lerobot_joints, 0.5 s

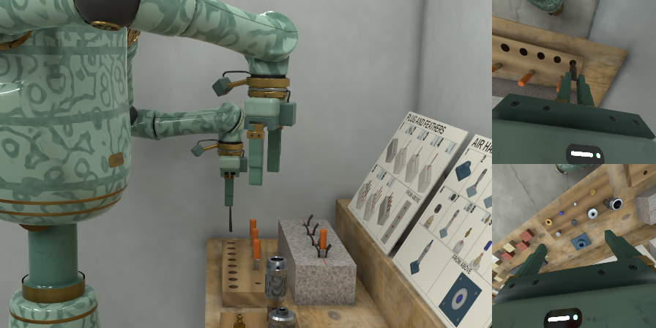R joints 96 29 -104 92 -114 94 -146, 470 -131 344, 0 0 -100, 0 100 0, 110. L joints -22 34 18 115 78 -121 59, 242 444 150, 0 2 -100, -31 95 2, 12. Torso joints 556. Base. Camera 722 -1196 548, -25 95 -17, 96 26 3
{"right_j1.pos": 96.1, "right_j2.pos": 28.6, "right_j3.pos": -103.9, "right_j4.pos": 91.5, "right_j5.pos": -113.8, "right_j6.pos": 94.0, "right_j7.pos": -146.3, "right_grip.pos": 100, "left_j1.pos": -21.7, "left_j2.pos": 34.0, "left_j3.pos": 17.8, "left_j4.pos": 114.6, "left_j5.pos": 78.1, "left_j6.pos": -120.6, "left_j7.pos": 59.1, "left_grip.pos": 11, "t1.pos": 556.5, "forward.pos": 0.0, "left.pos": 0.0, "turn_left.pos": 0.0}

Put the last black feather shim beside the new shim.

{"right_j1.pos": 95.9, "right_j2.pos": 28.7, "right_j3.pos": -103.9, "right_j4.pos": 91.6, "right_j5.pos": -113.9, "right_j6.pos": 93.9, "right_j7.pos": -146.2, "right_grip.pos": 100, "left_j1.pos": -1.3, "left_j2.pos": 45.0, "left_j3.pos": 6.9, "left_j4.pos": 105.0, "left_j5.pos": 91.3, "left_j6.pos": -132.7, "left_j7.pos": 71.9, "left_grip.pos": 0, "t1.pos": 558.0, "forward.pos": 0.1, "left.pos": 0.0, "turn_left.pos": 0.0}
